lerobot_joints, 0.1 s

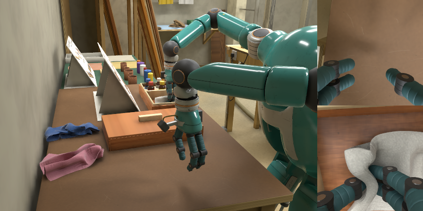R joints 85 105 -88 116 97 -66 -59, 368 -443 37, -1 0 -100, 4 100 -1, 0, tips 0 -7 145, 12 5 146, -12 4 146. L joints 96 58 -73 90 -85 90 -25, 518 188 87, -5 2 -100, 20 -98 -3, 40, tips 0 29 145, 12 -28 146, -12 -28 146. Torso joints 455. Base. Camera 784 855 502, -25 -91 -34, -96 27 0
{"right_j1.pos": 84.5, "right_j2.pos": 105.1, "right_j3.pos": -87.7, "right_j4.pos": 115.8, "right_j5.pos": 96.6, "right_j6.pos": -66.4, "right_j7.pos": -59.3, "right_grip.pos": 0, "right_thumb_x.pos": 0.0, "right_thumb_y.pos": -7.3, "right_thumb_z.pos": 145.0, "right_index_x.pos": 11.5, "right_index_y.pos": 5.4, "right_index_z.pos": 145.8, "right_middle_x.pos": -11.5, "right_middle_y.pos": 4.4, "right_middle_z.pos": 146.2, "left_j1.pos": 95.8, "left_j2.pos": 57.5, "left_j3.pos": -73.5, "left_j4.pos": 90.4, "left_j5.pos": -85.3, "left_j6.pos": 90.0, "left_j7.pos": -24.9, "left_grip.pos": 32, "left_thumb_x.pos": 0.0, "left_thumb_y.pos": 29.2, "left_thumb_z.pos": 145.3, "left_index_x.pos": 11.5, "left_index_y.pos": -27.6, "left_index_z.pos": 146.5, "left_middle_x.pos": -11.5, "left_middle_y.pos": -27.7, "left_middle_z.pos": 146.4, "t1.pos": 455.0, "forward.pos": 0.0, "left.pos": 0.0, "turn_left.pos": 0.0}

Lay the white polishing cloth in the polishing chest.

{"right_j1.pos": 84.2, "right_j2.pos": 105.2, "right_j3.pos": -87.9, "right_j4.pos": 115.5, "right_j5.pos": 96.6, "right_j6.pos": -66.1, "right_j7.pos": -59.7, "right_grip.pos": 0, "right_thumb_x.pos": 0.0, "right_thumb_y.pos": 12.1, "right_thumb_z.pos": 133.0, "right_index_x.pos": 11.5, "right_index_y.pos": -7.1, "right_index_z.pos": 138.8, "right_middle_x.pos": -11.5, "right_middle_y.pos": -10.5, "right_middle_z.pos": 137.8, "left_j1.pos": 95.8, "left_j2.pos": 57.5, "left_j3.pos": -73.5, "left_j4.pos": 90.4, "left_j5.pos": -85.3, "left_j6.pos": 90.1, "left_j7.pos": -24.9, "left_grip.pos": 31, "left_thumb_x.pos": 0.0, "left_thumb_y.pos": 29.1, "left_thumb_z.pos": 145.3, "left_index_x.pos": 11.5, "left_index_y.pos": -27.5, "left_index_z.pos": 146.5, "left_middle_x.pos": -11.5, "left_middle_y.pos": -27.5, "left_middle_z.pos": 146.4, "t1.pos": 454.8, "forward.pos": 0.2, "left.pos": -0.1, "turn_left.pos": 0.0}
